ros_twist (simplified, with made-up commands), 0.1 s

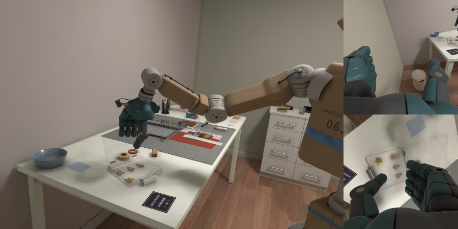R 635 -549 172, 17 -26 -95, 5 -96 27, 54, tips 0 -54 180, 43 26 183, 14 26 183, -14 26 183, -43 26 183. L 624 267 261, 77 -63 -10, -63 -73 -24, 156, tips 0 97 180, 43 -93 183, 14 -93 183, -14 -93 183, -43 -93 183. Camera 898 347 510, -43 -87 -24, -90 42 7

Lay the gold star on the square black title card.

right_twist: {linear: {x: 0.051, y: 0.103, z: -0.143}, angular: {x: 0.44, y: 0.15, z: -0.48}}
right_gripper: {position: 0.041}
right_thumb: {thumb_x: 0.000, thumb_y: 0.016, thumb_z: 0.000}
right_index: {index_x: 0.000, index_y: -0.010, index_z: -0.002}
right_middle: {middle_x: 0.000, middle_y: -0.010, middle_z: -0.002}
right_ring: {ring_x: 0.000, ring_y: -0.010, ring_z: -0.002}
right_little: {little_x: 0.000, little_y: -0.010, little_z: -0.002}
left_twist: {linear: {x: 0.000, y: 0.000, z: 0.000}, angular: {x: 0.00, y: 0.00, z: 0.00}}
left_gripper: {position: 0.156}
left_thumb: {thumb_x: 0.000, thumb_y: 0.000, thumb_z: 0.000}
left_index: {index_x: 0.000, index_y: 0.000, index_z: 0.000}
left_middle: {middle_x: 0.000, middle_y: 0.000, middle_z: 0.000}
left_ring: {ring_x: 0.000, ring_y: 0.000, ring_z: 0.000}
left_little: {little_x: 0.000, little_y: 0.000, little_z: 0.000}
